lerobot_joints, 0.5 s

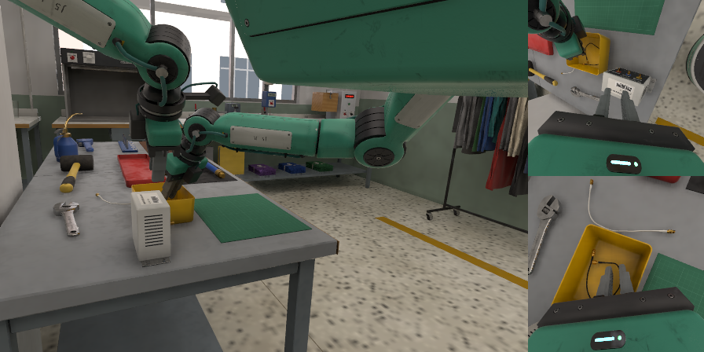R joints 42 16 -55 77 -151 62 25, 716 -50 44, 49 21 -84, 39 -92 0, 13. L joints 94 23 -121 120 -136 66 13, 513 47 157, 48 -9 -88, -86 17 -48, 20. Torso joints 746. Base. Camera -74 249 296, 78 -58 -23, -59 -81 5
{"right_j1.pos": 42.0, "right_j2.pos": 16.3, "right_j3.pos": -55.4, "right_j4.pos": 77.0, "right_j5.pos": -151.2, "right_j6.pos": 62.3, "right_j7.pos": 25.4, "right_grip.pos": 12, "left_j1.pos": 93.5, "left_j2.pos": 22.9, "left_j3.pos": -121.5, "left_j4.pos": 120.2, "left_j5.pos": -135.6, "left_j6.pos": 65.8, "left_j7.pos": 13.0, "left_grip.pos": 19, "t1.pos": 745.6, "forward.pos": 0.0, "left.pos": 0.0, "turn_left.pos": 0.0}

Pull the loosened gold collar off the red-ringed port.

{"right_j1.pos": 43.0, "right_j2.pos": 21.7, "right_j3.pos": -52.1, "right_j4.pos": 94.1, "right_j5.pos": -148.6, "right_j6.pos": 75.8, "right_j7.pos": 28.7, "right_grip.pos": 12, "left_j1.pos": 93.4, "left_j2.pos": 22.9, "left_j3.pos": -121.6, "left_j4.pos": 120.1, "left_j5.pos": -135.7, "left_j6.pos": 65.8, "left_j7.pos": 13.0, "left_grip.pos": 19, "t1.pos": 746.7, "forward.pos": -0.1, "left.pos": 0.0, "turn_left.pos": 0.0}
